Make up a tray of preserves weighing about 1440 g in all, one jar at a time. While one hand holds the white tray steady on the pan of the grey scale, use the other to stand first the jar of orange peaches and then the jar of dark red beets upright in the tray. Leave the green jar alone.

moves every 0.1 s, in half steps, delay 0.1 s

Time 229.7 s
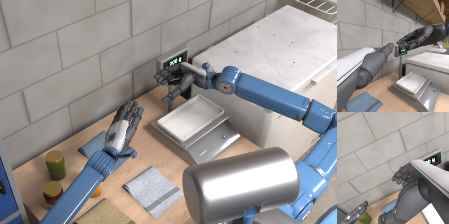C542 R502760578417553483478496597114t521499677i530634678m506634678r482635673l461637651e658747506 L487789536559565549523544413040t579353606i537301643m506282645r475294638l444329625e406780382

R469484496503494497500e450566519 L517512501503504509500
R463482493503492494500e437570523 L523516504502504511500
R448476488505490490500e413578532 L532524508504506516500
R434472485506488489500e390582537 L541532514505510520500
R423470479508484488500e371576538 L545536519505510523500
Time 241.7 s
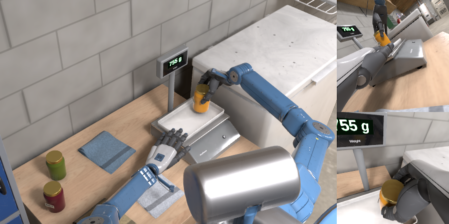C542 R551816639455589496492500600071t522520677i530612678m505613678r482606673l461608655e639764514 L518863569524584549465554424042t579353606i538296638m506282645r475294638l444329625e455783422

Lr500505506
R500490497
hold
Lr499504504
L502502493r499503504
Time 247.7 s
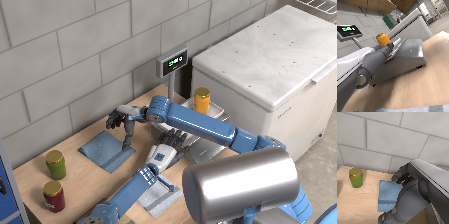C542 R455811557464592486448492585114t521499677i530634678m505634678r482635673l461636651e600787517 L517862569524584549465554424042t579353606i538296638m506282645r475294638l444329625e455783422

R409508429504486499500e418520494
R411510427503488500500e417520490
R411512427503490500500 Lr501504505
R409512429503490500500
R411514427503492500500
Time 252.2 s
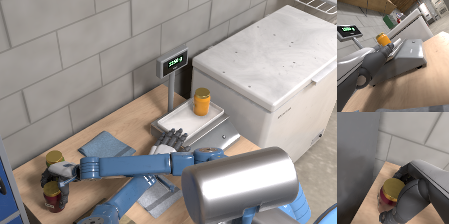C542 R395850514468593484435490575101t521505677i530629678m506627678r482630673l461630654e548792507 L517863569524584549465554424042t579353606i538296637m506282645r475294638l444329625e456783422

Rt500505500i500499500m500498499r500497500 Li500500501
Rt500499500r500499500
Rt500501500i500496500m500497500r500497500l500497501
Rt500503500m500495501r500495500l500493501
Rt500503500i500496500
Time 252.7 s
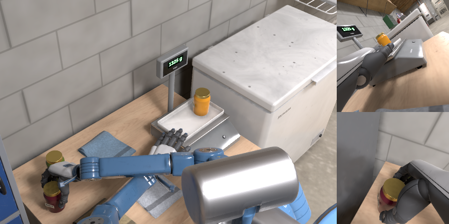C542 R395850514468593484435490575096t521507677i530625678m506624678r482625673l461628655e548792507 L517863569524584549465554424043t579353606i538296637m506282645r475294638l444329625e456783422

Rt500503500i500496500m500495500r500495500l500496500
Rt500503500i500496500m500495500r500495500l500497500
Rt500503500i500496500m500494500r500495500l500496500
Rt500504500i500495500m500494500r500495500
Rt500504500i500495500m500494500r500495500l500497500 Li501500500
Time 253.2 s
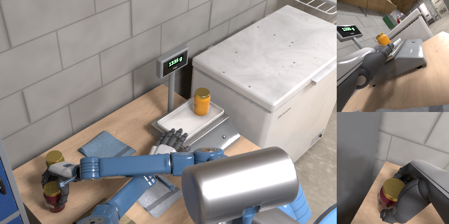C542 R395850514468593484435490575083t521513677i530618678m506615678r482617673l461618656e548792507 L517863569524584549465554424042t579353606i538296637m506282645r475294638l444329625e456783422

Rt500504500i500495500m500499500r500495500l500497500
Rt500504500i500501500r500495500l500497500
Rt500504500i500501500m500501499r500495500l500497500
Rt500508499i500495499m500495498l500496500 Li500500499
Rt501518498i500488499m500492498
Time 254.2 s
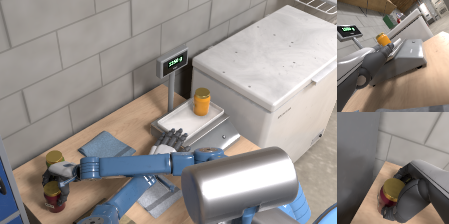C542 R396850514468593484435490575072t521519677i530613678m505612678r483607673l461610655e548792507 L517863569524584549465554424042t579353606i538296637m506282645r475294638l444329625e456783422

R518398511t502528496e509458530 Li499501502
R529386519e516450537 Li500500501
R541386530e530448541
R552394539499498499500e540452540 Lr501505506
R563408548e551456537 Li500499498
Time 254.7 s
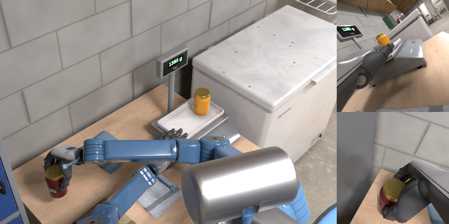C542 R401827518467593485435489576071t521519677i530612678m506611678r483605673l461608655e553783515 L517862569524584549465554424042t579353606i538296638m506282645r475295638l444329625e456783422

R573418555e561456536 Li500499499r501505506
R580430559e572458534 Li500501500
R586440562499498499500e580460530 Lr500505506
R590452567499496499500e583464524 L502500493
R591460568e586468519
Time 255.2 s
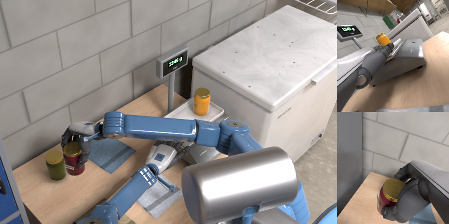C542 R419808532468593485435490575071t521519677i530612678m506611678r483605673l461608655e571773524 L517862569524584549465554424042t579353606i538297638m506282645r475294639l444329625e455784422

R594468571e586470513 L502502493r500504505
R595474570500498500500e585472509 Lr500504504
R597480569e583472504 Lr500505505
R597486569500498497500e581474501 L503502494
R595488570e575474498 Li500501501
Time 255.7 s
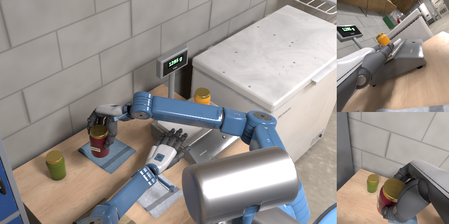C542 R443802550468593484433490574071t521519677i530612678m506611678r483605673l461608655e594765527 L517862569524584549465554424042t579353606i538297637m506282645r475294638l444329625e455784422

R592490570500498500500e572476495 Li500499500
R594492568500498500500e570476493 Li500501501
R595492570e565474491 Li501500500
R595494570 Li501500500
R595494570500498500500 Li500499500r500504504
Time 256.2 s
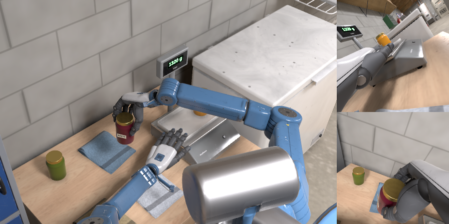C542 R467801569469594483432490572071t521519677i530612678m506611678r483605673l461608655e615758526 L517862569524584549465554424042t579353606i538297638m506282645r475295639l444329625e455784422

R595494567
R594492568
R594494568500500497500 Li500500499
R594494568 Li500501500
R595492570 Li500501500
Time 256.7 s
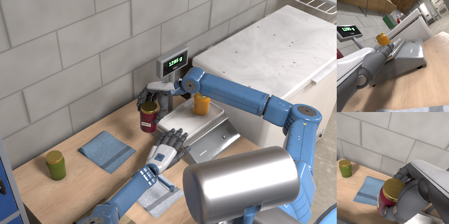C542 R492802588469594483431490571071t521519677i530612678m506611678r483605673l461608655e629753522 L518862569524584549465554424043t579353606i538295637m506282645r475295638l444329625e455783422

R595494567500500500500e523486492
R594496568e513492496
R594504568501500499500e507500496
R588516563e501506499
R577532554e496510501
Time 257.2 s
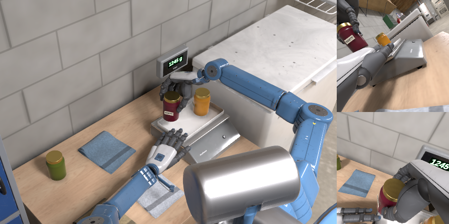C542 R516802606469594482430490571071t521519677i530612678m506611678r483605673l461608655e636749520 L517862569524584549465554424042t579353606i538296637m506282645r475294638l444329625e455783422

R558542542 Li500500501
R537548525
R518544511
R506534500501500499500 L502502493
R500518497 Li500499499
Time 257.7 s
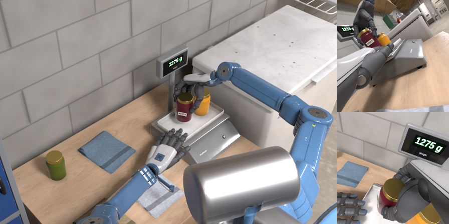C542 R529814617469594482430491571071t521519677i530612678m506611678r483605673l461608655e636752519 L517863569524584549465554424043t579353606i538296637m506282645r475294638l444329625e455784422

hold
Li500501500
hold
Lr501504505
hold
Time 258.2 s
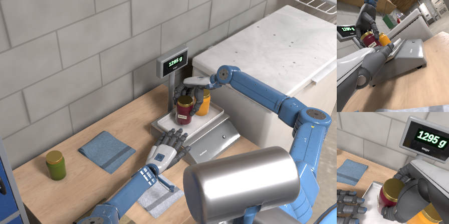C542 R529818617470594483430491571071t521519677i530612678m506611678r483605673l461608655e636754519 L517863569524584549465554424042t579353606i538296637m506282645r475294638l444329625e455784422

Li500501502
R500490497 Li500500501r500504506
hold
Lr500504505
Rm500490498 Lr500507508
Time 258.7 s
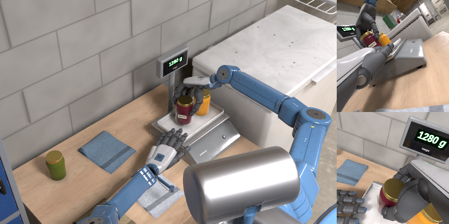C542 R529817617470594483430491571071t521519677i530612678m506611678r483605673l461608655e636753519 L517863569524584549465554424042t579353606i538296637m506282645r475293638l444329625e455784422

R500492497 Lr500508508
hold
R500496497 Lr500506507
R502502496 L502502493r500504504
R502506496 Lr500503503
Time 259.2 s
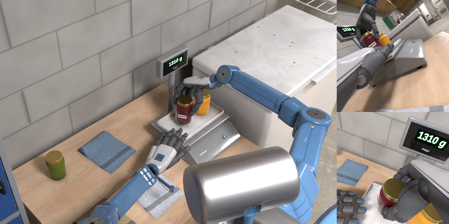C542 R529817617470594483430491571071t521519677i530612678m505611678r483605673l461608655e636754519 L517862569524584549465554424042t579353606i538296638m506282645r475294639l444329625e455784422

R500506497 Lr499502502
R500504497 Lr499504504
R500504497 Li500500499
R500504497
R500504497 Li501500500
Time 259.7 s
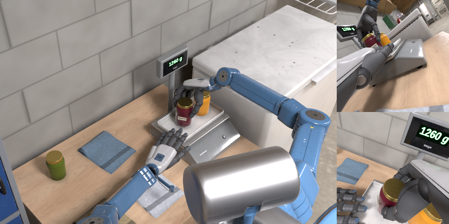C542 R529821617470594483430491571071t521519677i530612678m505611678r483605673l461608655e635755519 L517863569524584549465554424042t579353606i538296637m506282645r475294638l444329625e455784422

R500504497
R500504497 Li500500501
R500504497
R502504496
R502508496 Li500499498r500505505
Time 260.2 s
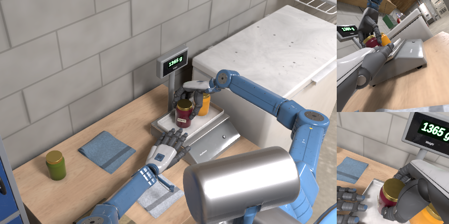C542 R529823617470594483430490571071t521519677i530612678m505611678r483605673l461608655e635756519 L517863569524584548465554424043t579353606i538295637m506282645r475294638l444329625e455783422

R500492497
R500492497 Li500501500
hold
hold
Li500500501r501505506
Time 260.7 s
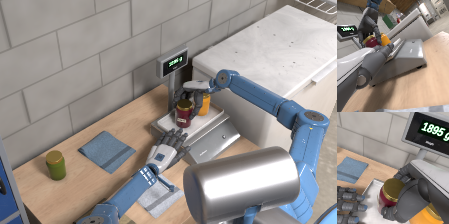C542 R529823617470594483430491571071t522519677i530612678m505611678r483605673l461608655e635756519 L517863569524584548464554424042t579353606i538296637m506282645r475294638l444329625e455783422

hold
R500498497t500514498i500492499m501495499
Rt499500500i500499500m500499500
Rt500499500i500501500m500501500r500501500l500501500
Lr500504505
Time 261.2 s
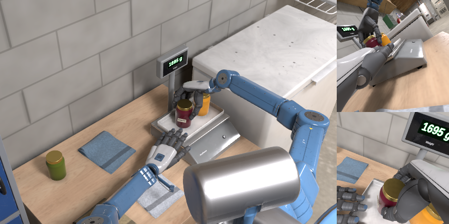C542 R529823616470594483430490571073t521518677i530613678m505611678r483605673l461608655e635756519 L517862569524584549465554424042t579353606i538296637m506282645r475295639l444329625e455783422

Rt501500500i500501500m500501500r500502500l500502500
Ri500501500m500501500r500502500l500502500
R503492497t500496500i500505500m500506500r500506500l500506500
R504480499t499493500i500509500m500509500r500512500l501508500 Lr500504504
R510458502t499491500i500510500m500510500r500517500l500515500
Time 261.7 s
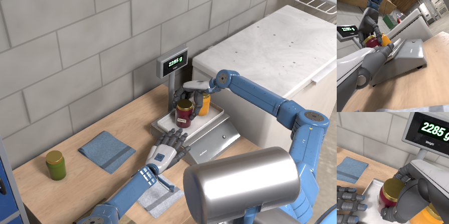C542 R529823616470594483430491571078t522516677i530616678m505615678r482608673l461611656e635756519 L517862569524584549465554424042t579353606i538296637m506282645r475294638l444329625e455784422

R514436506t500491500i500510500m501510500r500516500l501512499
R527420511t500491500i500509500m501510500r500513500l501510498
R543412514t500494500i500505500l500508497
R563416518t500497500m500503500
R579426520
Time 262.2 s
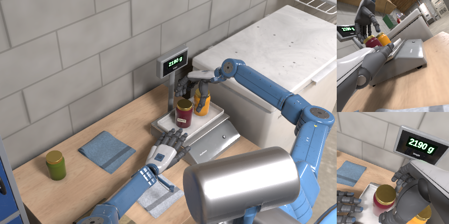C542 R535808619470594483430490571107t521502677i530631678m506631678r482631673l462628654e638750519 L517863569524584549465554424042t579353606i538296637m506282645r475294638l444329625e455783422

R588444522 L503496494
R590456520 L503482494
R583468516 L495466483r499504505
R569476512e501490501 L486450461r499503503
R551482507e496494504 L474448437r500498498
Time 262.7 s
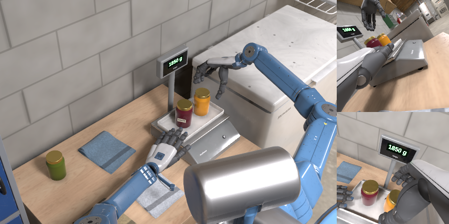C542 R556795625470594483430490571109t521501677i530631678m506631678r482631673l461632653e644744516 L517860568523585548465553423042t579353606i538296637m506282645r475298642l444329625e452783421

R534486504500500500500 L466458417r501496496
R521494499 L465472412r501496496
L469482422
L478488441r500500499
L486490461
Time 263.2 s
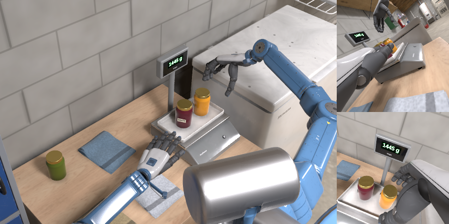C542 R564792627469594483430490571109t521501677i530631678m506631678r482631673l461632653e646742516 L509850550523585548465553423042t579353606i538296637m506282645r475294639l444329625e430789403

L495494477
R500496497 L500496489
hold
hold
L500498497
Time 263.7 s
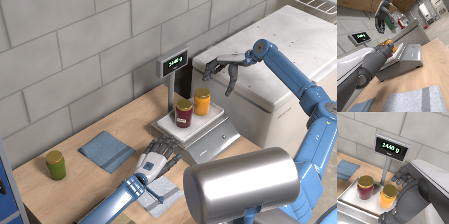C542 R564793627470594483430490571109t521501677i530631678m506631678r482631673l461632653e646742516 L507849544523585548465553423042t579353606i538296637m506282645r475295638l444329625e426790399

hold
hold
hold
hold
hold
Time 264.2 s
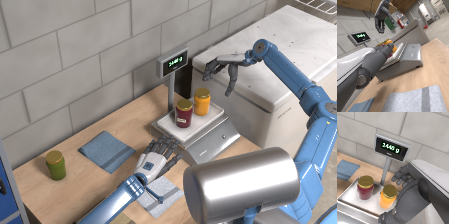C542 R564792627470594483430490571109t521501677i530631678m506631678r482631673l461632653e646742516 L506849544524585547465553423042t579353606i538296637m506282645r475295638l444329625e426789399

hold
R499496496
hold
hold
hold
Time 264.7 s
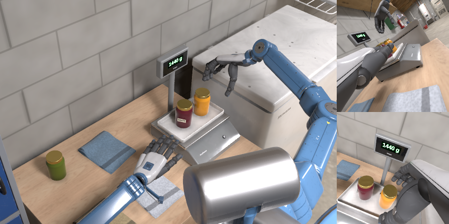C542 R564792627470594483430490571109t521501677i530631678m506631678r482631673l461632653e646742516 L507849544524585547465553423042t579353606i538296637m506282645r475295638l444329625e426789399

hold
hold
hold
hold
hold
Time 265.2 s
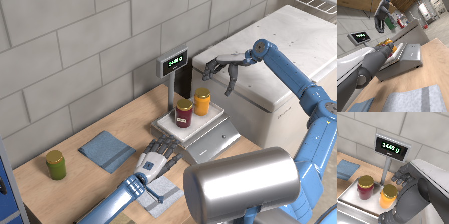C542 R564792627470594483430490571109t521501677i530631678m506631678r482631673l461632653e646742516 L507849544524585547465553423042t579353606i538296637m506282645r475295638l444329625e426789399

done
